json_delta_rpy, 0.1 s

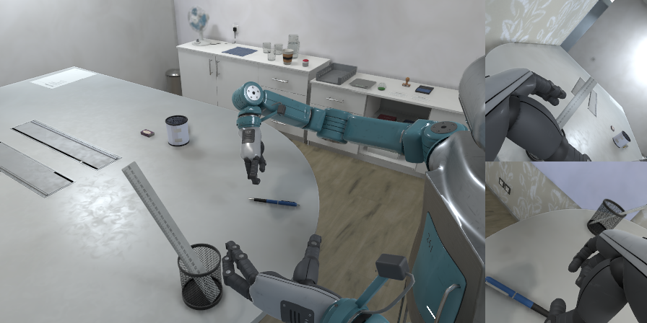R 509 -267 81, -23 5 -97, 17 98 1, 27, tips 16 18 107, 16 76 108, 6 43 74. L 479 187 268, 11 -99 -12, -99 -13 10, 96, tips 15 12 123, 21 -106 124, 4 -106 125. Camera 488 581 642, 7 -86 -51, -100 -7 -1

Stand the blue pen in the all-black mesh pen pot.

{"right": {"position": {"x": -0.6, "y": -1.9, "z": -5.4}, "rotation": {"roll": 0.2, "pitch": 0.4, "yaw": -0.1}}}
